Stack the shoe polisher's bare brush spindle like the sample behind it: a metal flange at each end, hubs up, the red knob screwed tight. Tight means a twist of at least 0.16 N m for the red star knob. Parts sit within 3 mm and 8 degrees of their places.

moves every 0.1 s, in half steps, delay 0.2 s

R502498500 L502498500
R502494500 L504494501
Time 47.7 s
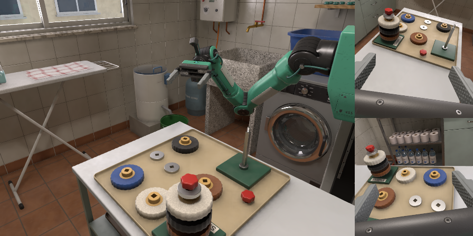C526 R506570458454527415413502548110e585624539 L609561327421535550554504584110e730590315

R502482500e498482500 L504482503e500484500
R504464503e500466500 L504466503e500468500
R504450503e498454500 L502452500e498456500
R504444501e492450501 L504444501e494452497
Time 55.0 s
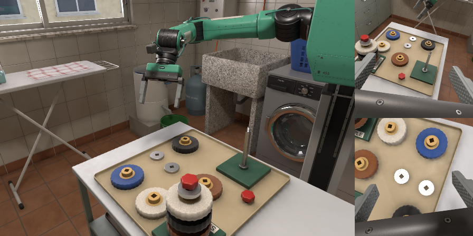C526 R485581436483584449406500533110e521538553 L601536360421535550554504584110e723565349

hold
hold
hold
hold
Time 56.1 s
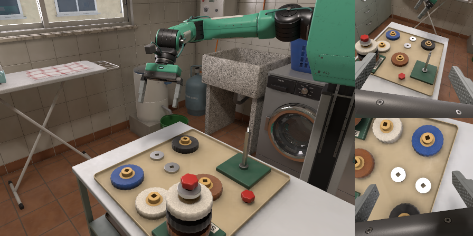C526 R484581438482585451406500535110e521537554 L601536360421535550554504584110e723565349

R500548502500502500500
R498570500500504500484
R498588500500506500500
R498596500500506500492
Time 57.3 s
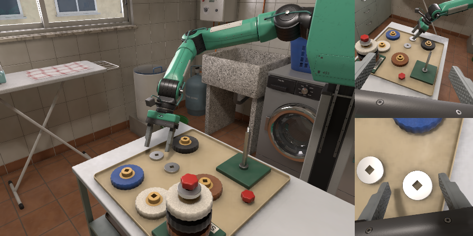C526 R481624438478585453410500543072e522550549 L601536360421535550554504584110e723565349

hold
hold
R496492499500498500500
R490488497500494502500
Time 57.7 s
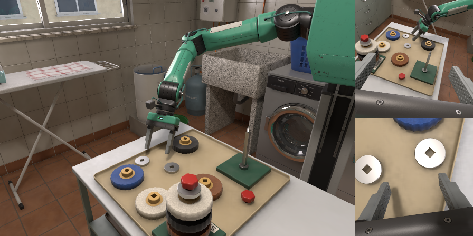C526 R481626438478585453410500543072e522551549 L601536360421535550554504584110e723565349

R481486493500486502500
R475486488498478500500
R470488483498472500500
R471494480500470502500
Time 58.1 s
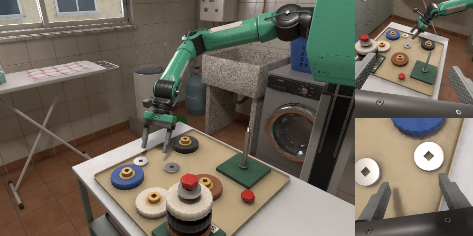C526 R478624437481585451407500536072e521551548 L601536360421535550554504584110e723565349

R473500476498472502500e492518460
R479508477498476500500
R487508482500482502500
R494508487500488502500
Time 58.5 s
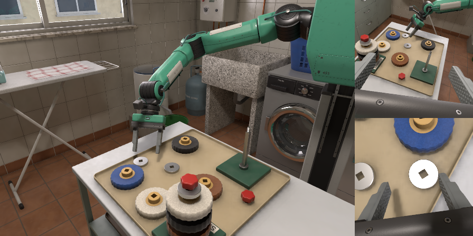C526 R473624433490585448402500518072e520554542 L601536360421535550554504584110e723565349

R497502493
hold
hold
hold
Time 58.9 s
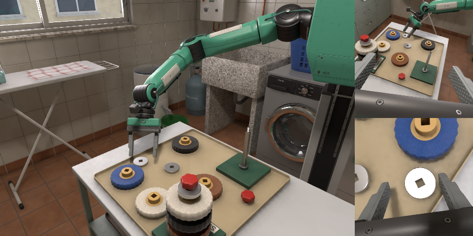C526 R470626430495584446400500509072e520556537 L601536360421535550554504584110e723565349

R498502500
R494508497500500500494
R493512495
R495516495500500500490
R499516496
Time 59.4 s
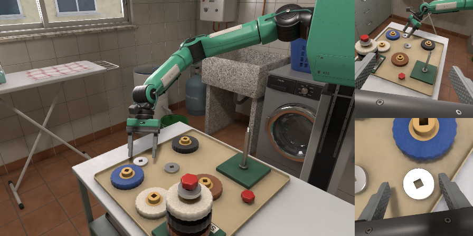C526 R469627430495584446400500509071e520557536 L601536360421535550554504584110e723565349

R502512500
R502506500
hold
hold
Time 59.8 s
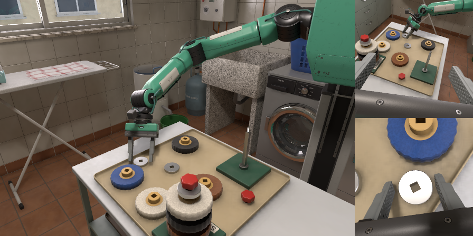C526 R468630429495584446400500509061e520559534 L601536360421535550554504584110e723565349

R502496500500500500460
R504496501500500500460
R504496501500500500460
R502496502500500500490
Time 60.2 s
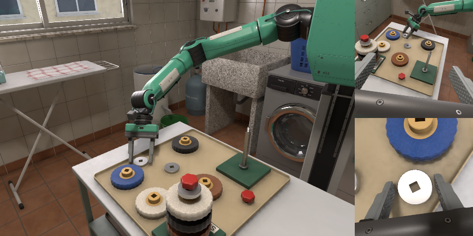C526 R468631429495584447400500509051e520560534 L601536360421535550554504584110e723565349

R502496502500500500490
R502496500500500502490
hold
R504498501500500500500
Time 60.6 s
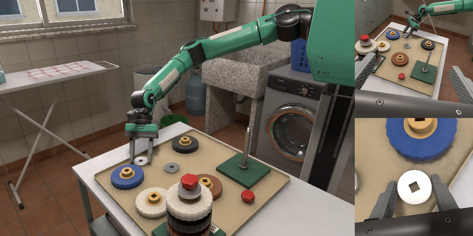C526 R468631429495584447400500509050e520559534 L601536360421535550554504584110e723565349

hold
hold
R502496500
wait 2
R514486502500498500500
R528474502500496500500
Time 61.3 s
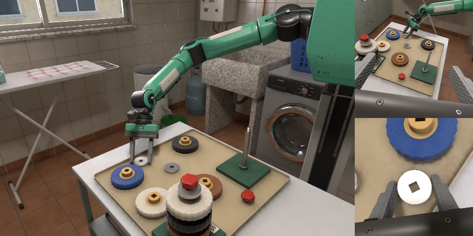C526 R468631429495584447400500509050e520560534 L601536360421535550554504584110e723565349

R550454503500494500500
R570438504500490500500
R585428500500486500500
R591426497500484500500
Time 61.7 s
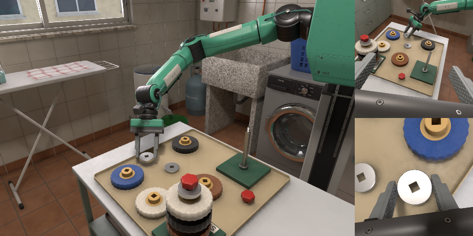C526 R473626429497584447400500507050e520557537 L601536360421535550554504584110e723565349

R594426492500482500500
R595426490500480500500
R597430486500480498500
R597432484500480498500
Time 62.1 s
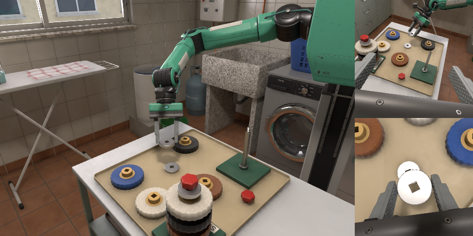C526 R491611428502584446400499496050e520549545 L601536360421535550554504584110e723565349

R600434480500478500500
R602436479500478500500
R602440477498480500500
R604444477498480500500
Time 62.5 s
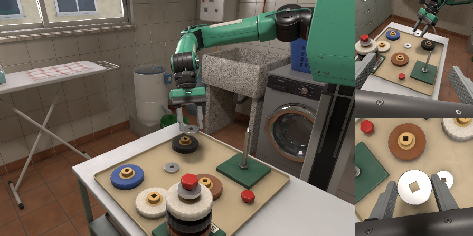C526 R514596424511585448402499479050e520546546 L601536360421535550554504584110e723565349

R606454477500482498500e489506462
R610464480500482498500
R608484483500484500500
R599502488500488500500
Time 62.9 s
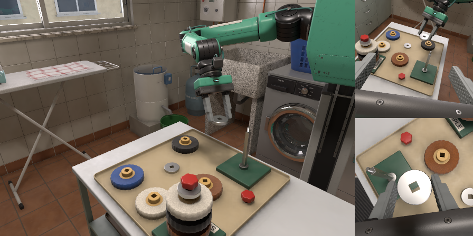C526 R536585419518584450406500466050e518547541 L601536360421535550554504584110e723565349

R576512493500492498500
R545514497500494498500
R520508499
R508502501
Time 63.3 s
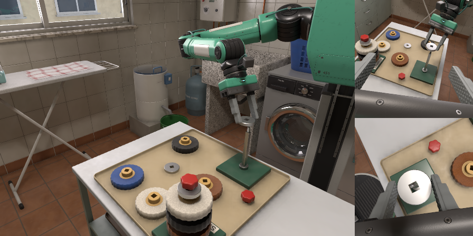C526 R554586417522584451409500459050e517550533 L601536360421535550554504584110e723565349

hold
hold
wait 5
R500508498
R501518496
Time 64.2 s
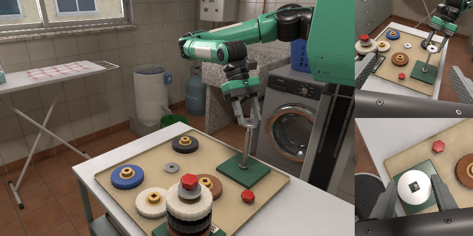C526 R555587417523584451409500458050e517551532 L601536360421535550554504584110e723565349

R502528498500502502500
R502532500
R502538502
R502546502
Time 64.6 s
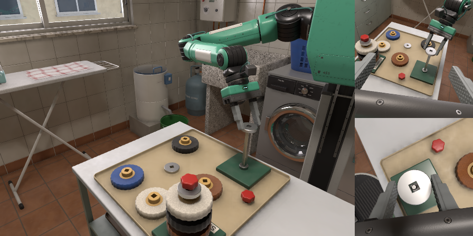C526 R555592416522585451409500459050e517553532 L601536360421535550554504584110e723565349

R502560502
R502572500
R502578500
R502576502
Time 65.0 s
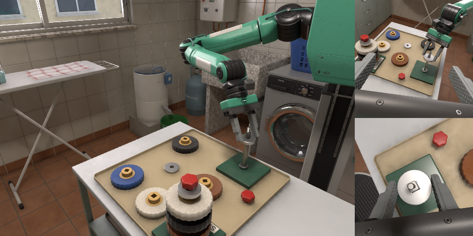C526 R555603416522585451409500459050e519556532 L601536360421535550554504584110e723565349

R502572502e507522497
R502562502
R502544500
R502526500
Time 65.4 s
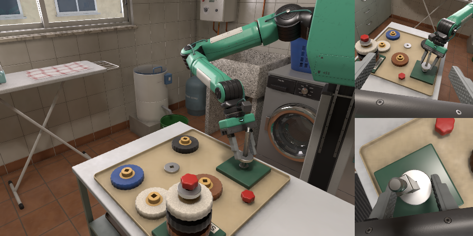C526 R555618416522585451409500459050e521562532 L601536360421535550554504584110e723565349

R502510502
R502502502
hold
hold
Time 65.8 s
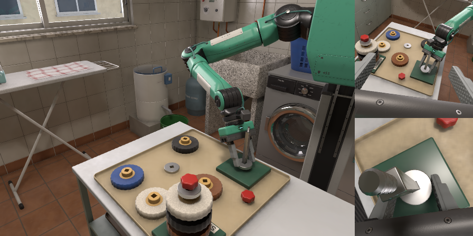C526 R555625416522585451409500459050e521564532 L601536360421535550554504584110e723565349

R502500500500500500514
hold
hold
hold
R504490503
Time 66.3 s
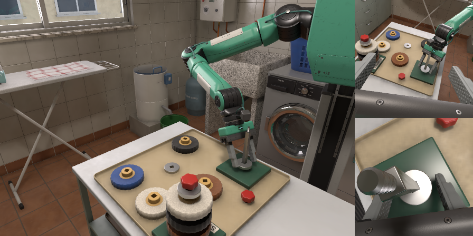C526 R555625416522585451409500459064e521564532 L601536360421535550554504584110e723565349

R503478505500504500500
R505456505500512500500
R507430505500520500500
R506412499500528500496
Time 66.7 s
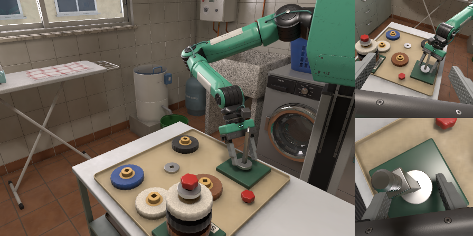C526 R555623416521585451408500460064e521564532 L601536360421535550554504584110e723565349

R506402489500534500500
R500406476500536500500
R492416460500538500500
R479436448502538500496e490502430
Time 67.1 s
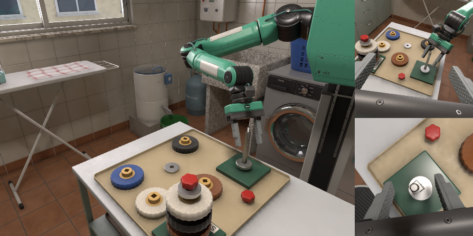C526 R556606416512584448402500478060e520560532 L601536360421535550554504584110e723565349

R462458442502538500500e495506426
R448484442500538500500
R439512451500538500500
R435532460500536502500
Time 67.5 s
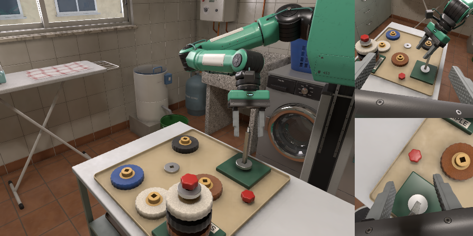C526 R550592404495585447400500509056e518561519 L601536360421535550554504584110e723565349

R432546470500538502500
R431556478500538500497
R432566484500538500500
R435574490500536502500
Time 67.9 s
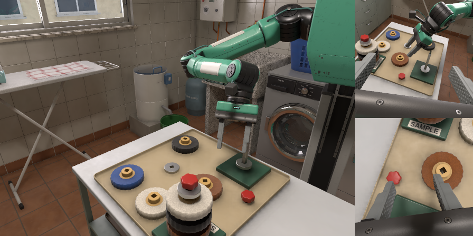C526 R537598396483585450405500533056e520566511 L601536360421535550554504584110e723565349

R443576500500530502500
R457564506500524502500
R473546508500516500500
R487524506500508500500
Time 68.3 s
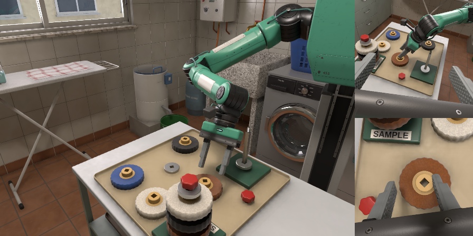C526 R524613393471585456417500555053e523572509 L601536360421535550554504584110e723565349

R497508504
R502500502
hold
hold
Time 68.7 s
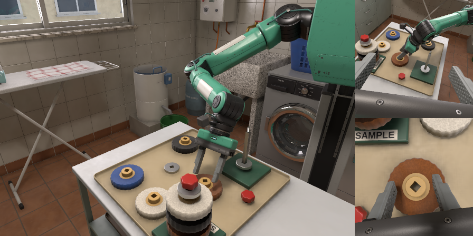C526 R520620395468585459421500562053e524574509 L601536360421535550554504584110e723565349

R502508500500500500497
R502518500500500500489
R502524500
R502522502e503502496
R502514502
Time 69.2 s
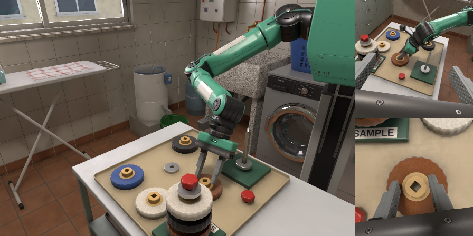C526 R520623394468585459421500562042e525575509 L601536360421535550554504584110e723565349

hold
hold
R502498502500500500460
R502498502500500500460
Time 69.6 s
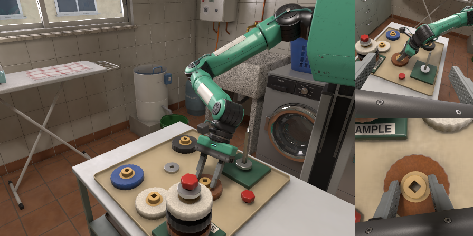C526 R520626394468585459421500562042e525575509 L601536360421535550554504584110e723565349

R502498502500500500461
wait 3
R504484503500498500500
R507468505500494500500
R513442508500488502500
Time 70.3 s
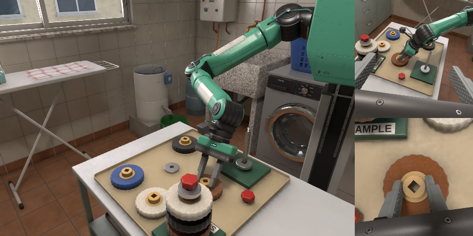C526 R520626394468585459421500562033e525575509 L601536360421535550554504584110e723565349

R521418511500480500500
R526402514500474500500
R530396517500470500500
R534394517498466500500
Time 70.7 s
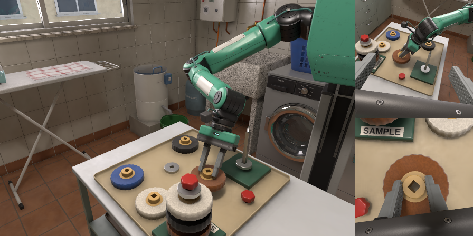C526 R522615396471585456416499555033e522571511 L601536360421535550554504584110e723565349

R538396520500464500500
R545400525500464500500
R552408532500464500500
R567428542500466498500
